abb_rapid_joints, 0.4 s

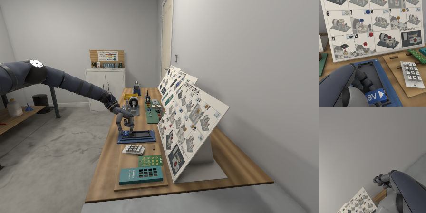R joints 28 53 -12 140 65 -34 104, 434 -92 347, 5 100 6, 100 -5 4, 96, tips 15 -12 123, 21 106 124, 4 106 125, -13 107 122, -28 104 102. L joints -1 96 -40 59 0 53 129, 413 651 30, 15 -57 -81, -97 -24 -1, 12, tips 15 -28 124, 15 -64 125, 6 -45 63, -10 -43 56, -22 -42 51. Torso joints 661. Camera 629 -11 409, -7 94 -34, 100 8 2
T_ROB_R: MoveAbsJ [27.9,53.4,-12.2,139.7,64.6,-34.1,104.2], vmax, fine, tool0;
T_ROB_R: g_MoveTo 96.0;
T_ROB_R: Set_thumb [14.9,-12.0,123.1];
T_ROB_R: Set_index [21.1,105.6,124.2];
T_ROB_R: Set_middle [3.9,106.3,125.3];
T_ROB_R: Set_ring [-12.6,106.7,121.6];
T_ROB_R: Set_little [-28.1,104.3,102.2];
T_ROB_L: MoveAbsJ [-0.7,96.1,-39.7,58.9,-0.5,53.1,129.3], vmax, fine, tool0;
T_ROB_L: g_MoveTo 11.6;
T_ROB_L: Set_thumb [14.9,-27.9,123.8];
T_ROB_L: Set_index [15.1,-63.8,125.1];
T_ROB_L: Set_middle [6.3,-45.1,63.0];
T_ROB_L: Set_ring [-10.4,-43.0,55.8];
T_ROB_L: Set_little [-22.0,-41.8,51.0];
Set_torso [660.9];

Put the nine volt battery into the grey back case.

T_ROB_L: MoveAbsJ [-0.7,96.2,-39.7,58.9,-0.4,53.1,129.3], vmax, fine, tool0;
T_ROB_L: g_MoveTo 14.0;
T_ROB_L: Set_thumb [14.9,-25.8,123.9];
T_ROB_L: Set_index [15.2,-66.4,125.5];
T_ROB_L: Set_ring [-10.6,-43.3,55.5];
T_ROB_L: Set_little [-21.6,-41.8,51.2];
